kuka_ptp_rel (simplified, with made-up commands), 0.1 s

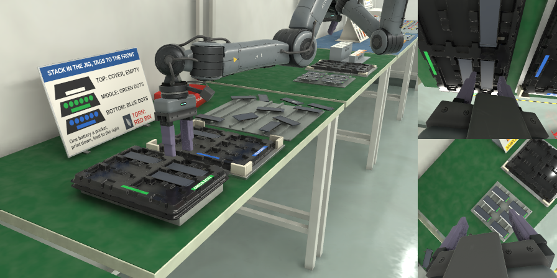R joints -2 0 28 124 2 -94 -2, 427 -459 228, 41 -23 -88, -46 -89 2, 94. L joints 2 28 76 68 -40 -95 -36, 153 768 91, -13 5 -99, 2 -100 -6, 50. Torso joints 549. Base. Camera -527 1456 481, 61 -71 -36, -76 -65 1

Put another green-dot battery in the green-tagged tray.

R: PTP_REL {A1 0.01, A2 -0.01, A3 0.05, A4 -0.13, A5 0.00, A6 0.15, A7 -0.05}
L: PTP_REL {A1 -0.92, A2 -0.85, A3 -3.78, A4 1.98, A5 3.88, A6 0.41, A7 -4.05}
SET_torso({t1 1.0})
